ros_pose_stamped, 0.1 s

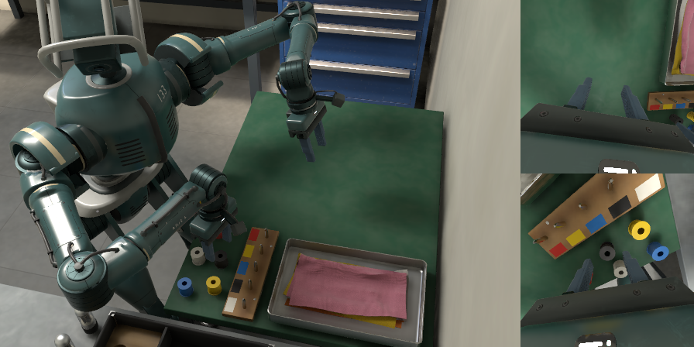R 355 -50 66, 0 0 -100, 10 -100 0, 54. L 402 268 153, 26 4 -96, 18 -98 1, 54. Base. Camera 967 -572 1076, -47 53 -70, 78 62 -6
right_pose: {position: {x: 0.3549, y: -0.0497, z: 0.0656}, orientation: {x: 0.999, y: 0.049, z: -0.001, w: 0.002}}
right_gripper: {position: 0.0543}
left_pose: {position: {x: 0.4020, y: 0.2685, z: 0.1534}, orientation: {x: -0.987, y: -0.088, z: -0.133, w: 0.009}}
left_gripper: {position: 0.0539}
base: {forward: 0.0000, left: 0.0000, turn_left: 0.000}

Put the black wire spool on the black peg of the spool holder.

right_pose: {position: {x: 0.3552, y: -0.0495, z: 0.0495}, orientation: {x: 0.999, y: 0.049, z: -0.001, w: 0.003}}
base: {forward: -0.0001, left: 0.0002, turn_left: 0.000}
